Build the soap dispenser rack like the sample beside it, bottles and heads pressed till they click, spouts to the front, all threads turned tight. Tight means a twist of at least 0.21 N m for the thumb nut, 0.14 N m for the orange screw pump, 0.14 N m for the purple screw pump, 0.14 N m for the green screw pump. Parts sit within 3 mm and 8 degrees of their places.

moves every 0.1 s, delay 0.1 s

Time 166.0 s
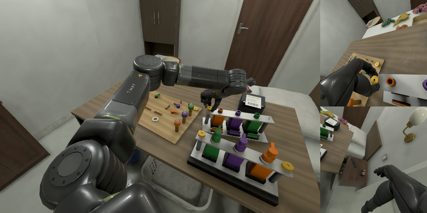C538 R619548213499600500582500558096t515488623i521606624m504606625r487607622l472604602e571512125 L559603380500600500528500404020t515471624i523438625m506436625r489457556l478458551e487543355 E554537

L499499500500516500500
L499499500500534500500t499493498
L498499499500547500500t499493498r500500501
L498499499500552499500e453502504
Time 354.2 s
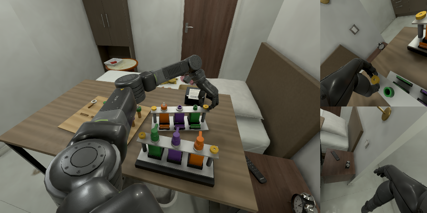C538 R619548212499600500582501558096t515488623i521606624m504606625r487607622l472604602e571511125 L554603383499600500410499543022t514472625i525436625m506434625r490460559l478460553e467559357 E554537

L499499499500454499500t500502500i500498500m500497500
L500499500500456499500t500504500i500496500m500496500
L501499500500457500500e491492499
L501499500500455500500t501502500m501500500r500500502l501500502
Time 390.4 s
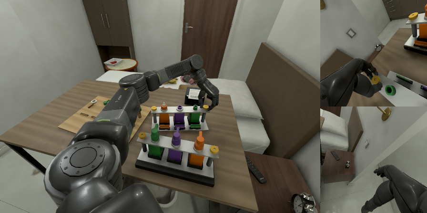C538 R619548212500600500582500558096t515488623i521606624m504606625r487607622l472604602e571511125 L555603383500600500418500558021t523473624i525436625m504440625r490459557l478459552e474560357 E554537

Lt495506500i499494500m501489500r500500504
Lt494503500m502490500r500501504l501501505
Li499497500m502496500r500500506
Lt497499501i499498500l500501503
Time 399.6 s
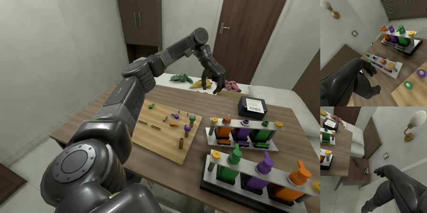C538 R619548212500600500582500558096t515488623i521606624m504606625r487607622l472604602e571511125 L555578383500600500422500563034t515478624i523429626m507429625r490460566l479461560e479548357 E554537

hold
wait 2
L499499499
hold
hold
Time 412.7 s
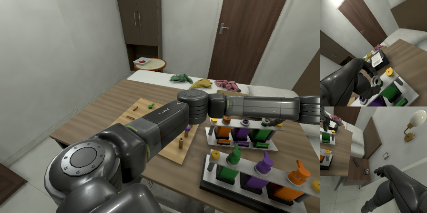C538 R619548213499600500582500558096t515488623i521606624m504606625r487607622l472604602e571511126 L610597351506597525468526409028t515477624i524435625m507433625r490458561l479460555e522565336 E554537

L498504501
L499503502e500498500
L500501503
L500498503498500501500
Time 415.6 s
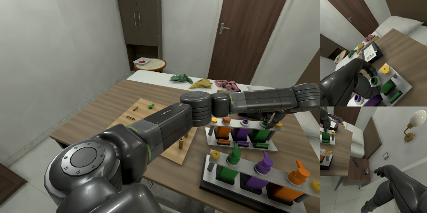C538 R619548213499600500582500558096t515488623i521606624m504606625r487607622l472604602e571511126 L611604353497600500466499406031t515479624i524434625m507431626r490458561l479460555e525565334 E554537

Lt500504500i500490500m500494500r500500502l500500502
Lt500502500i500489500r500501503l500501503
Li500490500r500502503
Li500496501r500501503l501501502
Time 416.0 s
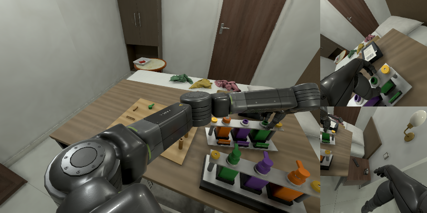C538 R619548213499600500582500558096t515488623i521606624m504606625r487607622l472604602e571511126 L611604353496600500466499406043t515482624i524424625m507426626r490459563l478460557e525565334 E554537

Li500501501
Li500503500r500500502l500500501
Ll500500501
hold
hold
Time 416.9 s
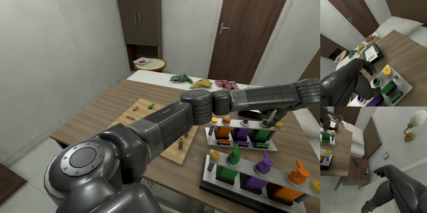C538 R619548213499600500582500558096t515488623i521606624m504606625r487607622l472604602e571511126 L611599353497600500466499406043t515482624i524424625m507425626r490460566l479461559e525563334 E554537

L471459502500498500500
L458467504500498499500
L448479504499498499500
L443490504499498500500
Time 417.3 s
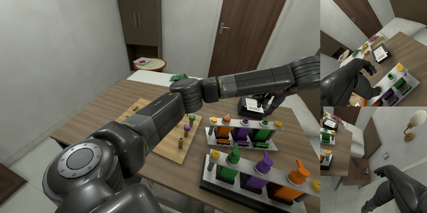C538 R619548213499600500582500558096t515488623i521606624m504606625r487607622l472604602e571511126 L598584354498600501469500405042t515482624i524425625m507425626r490460566l479461559e518557341 E554537

L441499504500497500500e454506525
L441504504500497500500e449496524
L442508504499498500500e444490522
L442512504499498500500e444494517
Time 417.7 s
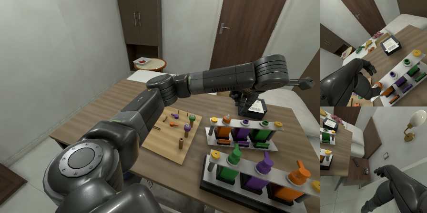C538 R619548212499600500582500558096t515488623i521606624m504606625r487607622l472604602e571511125 L575584355498600501472500404042t515482624i524425625m507425626r490460566l479461559e499559352 E554537

L443515504499498500500e445502512
L444517503499498500500
L444519504499497500500
L445519504500497500500
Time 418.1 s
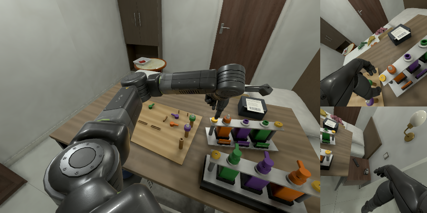C538 R619548212499600500582500558096t515488623i521606624m504606625r487607622l472604602e571511125 L552590357499600500475500403042t515482624i524425625m507425626r490460566l479461559e476558358 E554537

L449520503500498500500
L454520503500498500500
L465517502
L477513502
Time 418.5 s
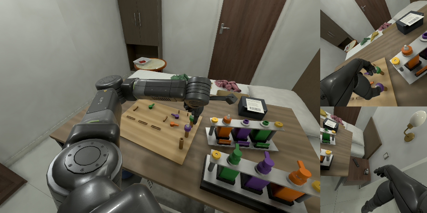C538 R619548212500600500582500558096t515488623i521606624m504606625r487607622l472604602e571511125 L532599358500600501478501402042t515482624i524425625m507425626r490460566l479461559e454560356 E554537

L490507501
hold
hold
hold
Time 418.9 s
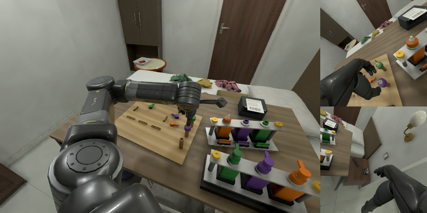C538 R619548212500600500582500558096t515488623i521606624m504606625r487607622l472604602e571511125 L528601358500600500478500402042t515482624i524425625m507425626r490460566l479461559e446560355 E554537

hold
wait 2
L502500500
hold
hold
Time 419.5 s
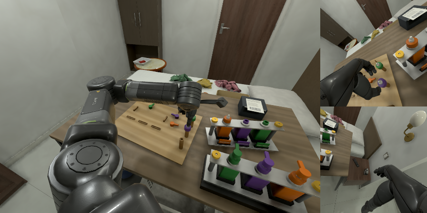C538 R619548212500600500582500558096t515488623i521606624m504606625r487607622l472604602e571511125 L528601358500600500478500402042t515482624i524425625m507425626r490460566l479461559e447560355 E554537

hold
L499504500499499499500
L499509500
L499516500
L500521500
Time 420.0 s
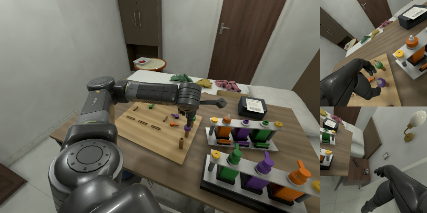C538 R619548212500600500582500558096t515488623i521606624m504606625r487607622l472604602e571511126 L528603358501600499479500402042t515482624i524425625m507425626r490460566l479461559e446560355 E554537

L500521500
L500517500t500497500i500502500m500504500
L500511500i500501500m500502499
L500506500t500493499i500503500m500504499r500499498l500500499
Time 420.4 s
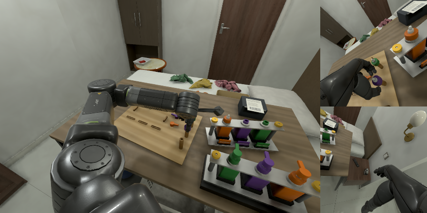C538 R619548212500600500582500558096t515488623i521606624m504606625r487607622l472604602e571511125 L528611358501600500479500402040t515481624i524426625m507426626r490460566l479461559e446562354 E554537

L501502500t500500499i500499500m500501500r500499500l501500500
Lt500497500i500502500m500503500
Lt500501500m500500501r500500501l500500501
Lt500498500m500501500l500499500
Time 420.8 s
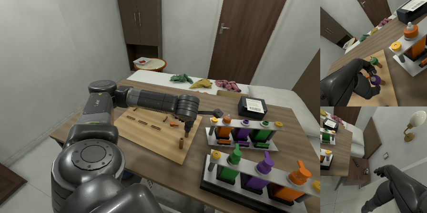C538 R619548212500600500582500558096t515488623i521606624m504606625r487607622l472604602e571511125 L528613358501600500479500402033t515477624i523428625m507430625r490459566l479461559e446563354 E554537

Lt500500501i500501500m500502500l499500500
Lt500497501i500504501m500505500l501500500
Lt500496500i500504500m500505500l500501500
Lt500494500i500505500m500505500
Lt500499500i500506500m500500499
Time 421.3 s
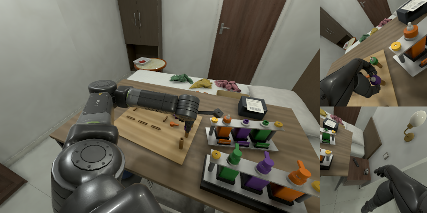C538 R619548212500600500582500558096t515488623i521606624m504606625r487607622l472604602e571511125 L528613358501600500479500402029t515476625i523432626m507432626r490459566l479461560e446563354 E554537

Li500503500
Lt500493498i500501499m500504499l500499500
Lt501488497i499502499m499506499r500500497l501499498
Lt501490498
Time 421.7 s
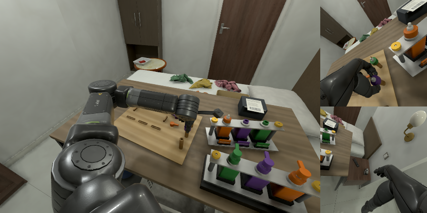C538 R619548212500600500582500558096t515488623i521606624m504606625r487607622l472604602e571511125 L528613358501600500479500402028t515476625i524434626m507433625r490459566l478461560e446563354 E554537

Lt501491498i499504499r500500497l501500497
Lr500500497
Lt500491498l500500498
Lr500500497l500500498
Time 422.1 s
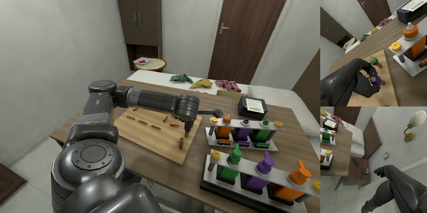C538 R619548212500600500582500558096t515488623i521606624m504606625r487607622l472604602e571511126 L528613358501600500479500402026t516474625i523433626m506433626r490459562l479461556e446563354 E554537

L500500500
Lr500500497l501499498
L500495500
L500487500r499499498l500499498
L500473501e501490501
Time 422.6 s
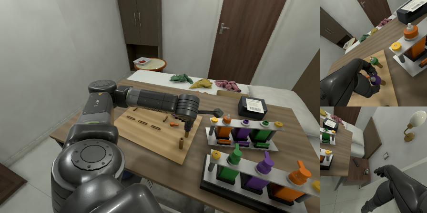C538 R619548212500600500582500558096t515488623i521606624m504606625r487607622l472604602e571511125 L528612358501600500479500402026t515474625i523433626m506433626r491459558l479460553e446563354 E554537

L500459501e502485502
L505450500500499500500r500499499l500499499
L513449499500497501500
L524454499500495501500t499490498m500506498r500499499
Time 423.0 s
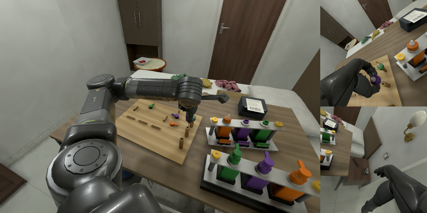C538 R619548212500600500582500558096t515488623i521606624m504606625r487607622l472604602e571511125 L528598358501600500480500402026t515474625i523433625m506433626r490459557l478459552e447558355 E554537

L534461499500495500500t500489498i500505499m500507498r500499499e546488508
L542467499500495500500t500488497m500507497e551477505
L546473499500495500500e550468501
L548478498500495500500e549467497
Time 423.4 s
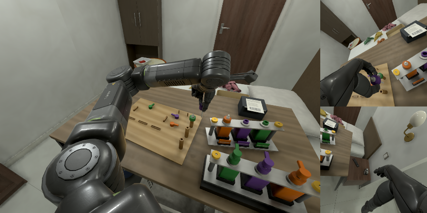C538 R619548212500600500582500558096t515488623i521606624m504606625r487607622l472604602e571511125 L543580357500600500487500401026t515474625i524434625m506434625r490457556l478458551e465552358 E554537

L549482498500495499500e548466493
Re500500501 L551486498500495499500e547464488
L552490499500495499500e546463483
L551496499500495500500e547473480
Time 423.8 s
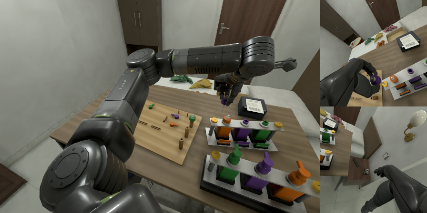C538 R619548213500600500582500558096t515488623i521606624m504606625r487607622l472604602e571511125 L564573357500600499495499400026t515474624i524434626m506433625r490457556l478458551e485538355 E554537

L551501498501495499500e549488479
L547510498501495499500e547502480
L540520499500496499500e540511483
L528525500500497499500e528514488
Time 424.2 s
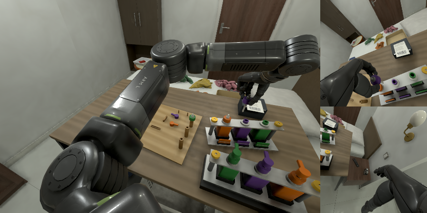C538 R619548212500600500582500558096t515488623i521606624m504606625r487607622l472604602e571511126 L584575356500600500502500400026t515474624i524434626m506433625r490457556l478458551e504531347 E554537

L515524500500497499500t501488497i499506498l500500499e517512493
L504516500
hold
L498501500t501489498i499504499
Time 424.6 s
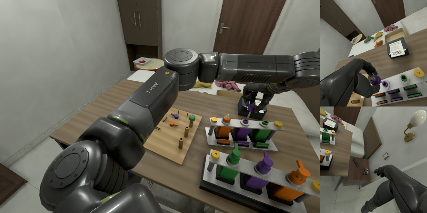C538 R619548213499600500582500558096t515488623i521606624m504606625r487607622l472604602e571511126 L590583356501600499505499400025t515474624i524434625m506434625r490457556l478458551e512536343 E554537

Lt501491498i499503499m501505498
hold
Ll500500501
hold
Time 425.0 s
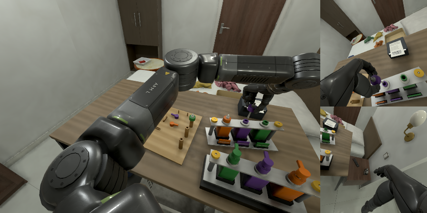C538 R619548212499600500582500558096t515488623i521606624m504606625r487607622l472604602e571511126 L590583356501600500505499400026t515475625i523434625m507434625r490457556l478458551e512536343 E554537

L498499501
L497499501
hold
hold
hold
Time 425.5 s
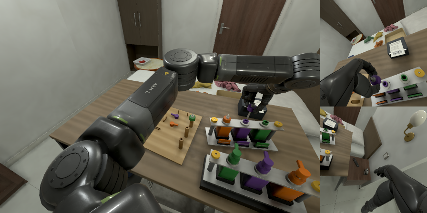C538 R619548212499600500582500558096t515488623i521606624m504606625r487607622l472604602e571511126 L590583356501600500505499400026t515475625i523434625m507434625r490457556l478458551e512536343 E554537

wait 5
L500502500499500503500
L501506500498500505500
L500514500497500504500
L499519502495500501500
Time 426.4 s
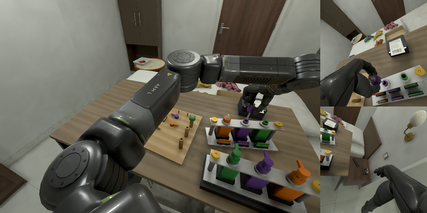C538 R619548213500600500582500558096t515488623i521606624m504606625r487607622l472604602e571511126 L590585356497600498505498400026t515475625i523434625m507434625r490457556l478458551e514537342 E554537

L498522503494500500500
L498522503495500500500
L499519503496500499500
L499515502496500499500
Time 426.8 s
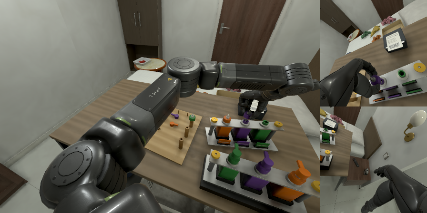C538 R619548213500600500582500558096t515488623i521606624m504606625r487607622l472604602e571511126 L590594356496599491505491401026t515475625i523434625m507434625r490457556l478458551e514542343 E554537

L499510501
L499507500
L499503498
L499501497
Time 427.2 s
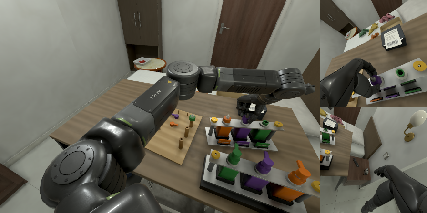C538 R619548212499600500582500558096t515488623i521606624m504606625r487607622l472604602e571511126 L590599356497599488505488401026t515475625i523434625m507434625r490457556l478458551e514545344 E554537

L499500497503500500500
L499500498506500500500
L499500498507500500500
L499500499507500500500
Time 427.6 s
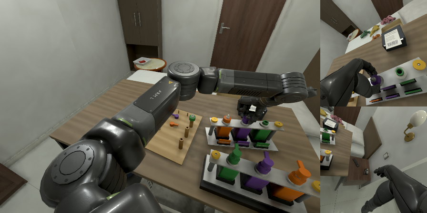C538 R619548212499600500582500558096t515488623i521606624m504606625r487607622l472604602e571511125 L590599355497600493505493400026t515475625i523434625m507434625r490457556l478458551e514545343 E554537

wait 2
Lt501489498m499506499l501500500
hold
Lm499506498
L498500500500502500500e498496501
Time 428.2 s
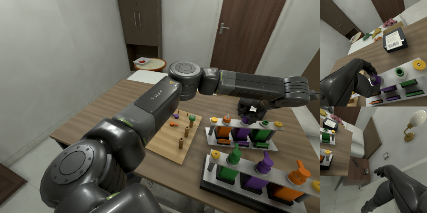C538 R619548213499600500582500558096t515488623i521606624m504606625r487607622l472604602e571511126 L590599355497600498505498400026t515474625i523434625m506434625r490457556l478458551e515545343 E554537

L498499500501504499500t501492498i500503500
L498499500501506498500t501493499m500505499
L498499500501507497500r500500501l500500501
L499499500501518498500t499493498
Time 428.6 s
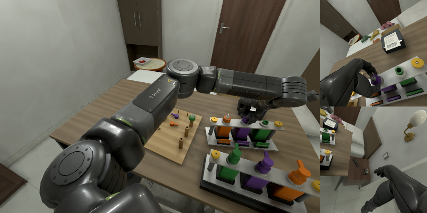C538 R619548212499600500582500558096t515488623i521606624m504606625r487607622l472604602e571511126 L590599355498600499499499400026t516474625i524433626m506434625r490457556l478458551e513543344 E554537

L499499501500535499500r500501501
L499499500500549499500e461499520
L499499500500554499500
L498499499500554499500
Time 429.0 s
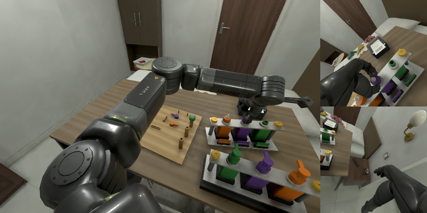C538 R619548213499600500582500558096t515488623i521606624m504606625r487607622l472604602e571511126 L590599355499600500449500414026t516475624i524433626m506434626r490458558l478458552e502544350 E554537

L499500499499551500500t499491499m500505498e469506511
L499500499499547500500t499492499r500499500e477503507
L499499499499544500500i499504499
L499499499500543499500
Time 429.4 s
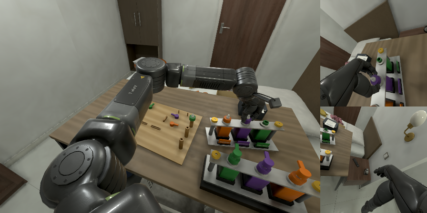C538 R619548212499600500582500558096t515488623i521606624m504606625r487607622l472604602e571511125 L590599355499600500406499467026t515474625i524433626m506433626r490458558l478458552e490545355 E554537

L499499500500543499500
L499499500500543500500
L499499499500544500500e521525494
L498499499500548500500e532528488
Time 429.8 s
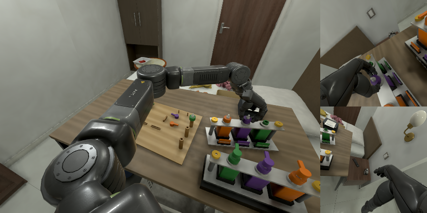C538 R619548212500600500582500558096t515488623i521606624m504606625r487607622l472604602e571511125 L590599355499600500403499526026t515474625i523433626m506433625r490457558l478458552e490551355 E554537

L498500499499545500500t500494498i500503499m500504498
L498500500500512500500t500498500i500501500m500501500
L498499501501475500500t500501500i500499500m500499500
L497499501501456500500i500498500m500498500
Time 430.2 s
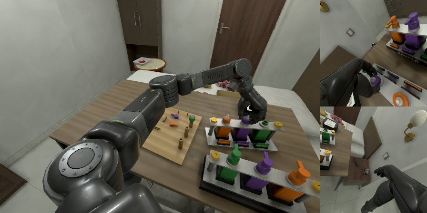C538 R619548213499600500582501558096t515488623i521606624m504606625r487607622l472604602e570511125 L590600355499600500418499558027t514475625i524433626m506433625r490457558l478458552e500559351 E554537

L498499501500453499500t501502500i500497500m500498500
L499499501500455499500t501503500i500497500m500499500e480486507
L500499501501456499500t500503500i500497500m500498500e488488504
L500499500501455500500
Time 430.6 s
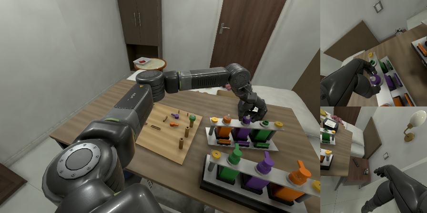C538 R619548212500600500582500558096t515488623i521606624m504606625r487607622l472604602e571511125 L590599355499600500400499497033t515477625i524429626m506430626r490457558l478458552e489555355 E554537

L500498499500453500500m500499500
L500499499500451500500i500501500r500502503l501502503
L500499500500449499500t500499500i500501500r500501503l500501503
L500499500500448500500l501503503
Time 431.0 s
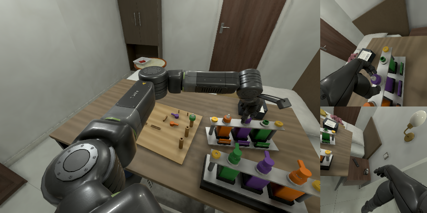C538 R619547212500600500582500558096t515488623i521606624m504606625r487607622l472604602e571511125 L590599355499600500423499436035t515479625i524429626m506428626r490459559l478460554e492552355 E554537

L500499500500448500500m500501500r500500502l501502503
L500500500501447500500t500495500i500505500m500505500r500501506l501501504e544497479
L499500500500447501500t500494500i500506500m500506500
L499499500500460501500t500494500i500506500m500506500l500499502
